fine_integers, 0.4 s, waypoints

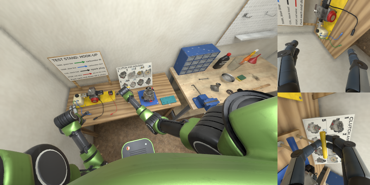R 675 17 1025, 87 -1 -50, 50 1 87, 7, tips 0 -13 144, 12 11 145, -12 12 146. L 426 386 1147, 69 33 -65, -58 -28 -76, 126, tips 0 75 145, 12 -74 147, -12 -74 147. Base. Head -12 58. Camera 101 -13 1834, 52 -11 -85, -21 -98 0
67542,1706,102518,15723,15828,9067,743,0,-1304,14399,1151,1141,14539,-1152,1157,14612,42605,38584,114707,-19835,12489,-5798,12610,0,7518,14543,1152,-7407,14654,-1151,-7406,14655,0,0,0,-2081,10136

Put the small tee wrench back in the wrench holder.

69838,1664,102813,16577,16687,8214,0,0,1012,13193,1152,-931,13464,-1152,-876,13658,42576,38576,114721,-19837,12490,-5798,12610,0,7519,14542,1151,-7410,14652,-1151,-7410,14652,1,-5,1,-2085,10136
